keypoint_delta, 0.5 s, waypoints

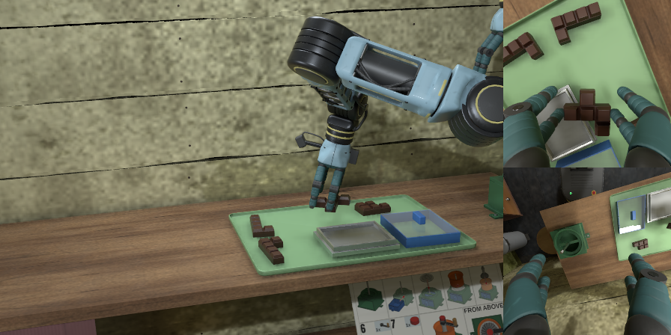R 554 192 1358, 0 100 0, -100 0 2, 112, tips 19 -66 131, 19 66 131, -19 66 131, -19 -66 131. L 146 452 1310, -21 97 6, 25 -1 97, 83, tips 19 50 131, 19 -49 131, -19 -42 131, -19 42 131. Base. Camera 535, -1 28 96, 100 4 0

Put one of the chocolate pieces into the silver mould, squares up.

R500500500t500500500r500500500 L520500480412501428609500469t500500500i500500500m500513499r500487499 B500500500
